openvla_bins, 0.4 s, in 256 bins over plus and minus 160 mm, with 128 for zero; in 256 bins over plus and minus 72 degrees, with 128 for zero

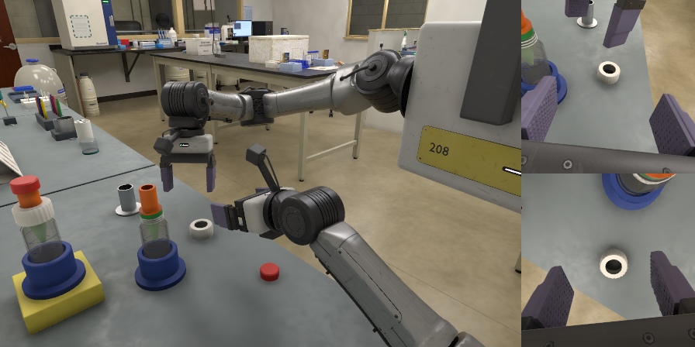R -149 23 707, 0 98 21, -100 -1 4, 78. L -36 59 627, -64 -1 77, 75 -24 62, 94. Base. Camera 467, -1 -91 -41

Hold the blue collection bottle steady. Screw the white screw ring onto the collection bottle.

134 143 152 140 113 122 213 76 171 131 137 125 132 255 128 128 128
